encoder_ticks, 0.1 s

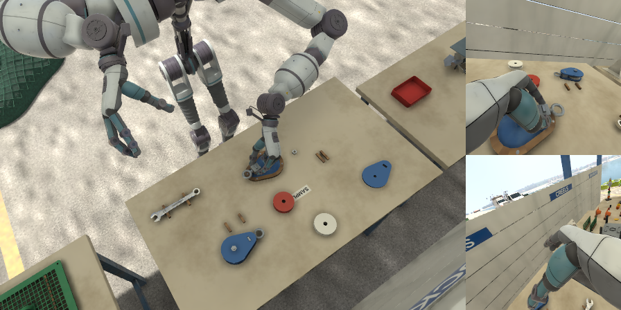R joints 18 116 16 137 -116 66 -36, 581 -351 566, 68 35 -64, 46 -89 1, 119, tips 21 -14 152, 30 130 154, 6 130 155. L joints 61 42 -78 117 19 -49 102, 595 -63 55, 1 -64 -77, -100 -3 1, 13, tips 22 -34 153, 23 -81 155, 9 -55 79. Torso joints 540. Base. Camera 1106 -381 1227, -45 20 -87, 54 84 -9
2253,3366,2231,3603,724,2799,1640,119,21,-14,152,30,130,154,6,130,155,2742,2521,1164,3384,2265,1495,3213,13,22,-34,153,23,-81,155,9,-55,79,540,0,0,2048

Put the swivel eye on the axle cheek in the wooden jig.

2254,3366,2231,3603,724,2799,1640,119,21,-14,152,30,130,154,6,130,155,2731,2516,1159,3372,2248,1507,3218,0,25,-53,148,26,-61,149,9,-55,79,540,0,0,2048
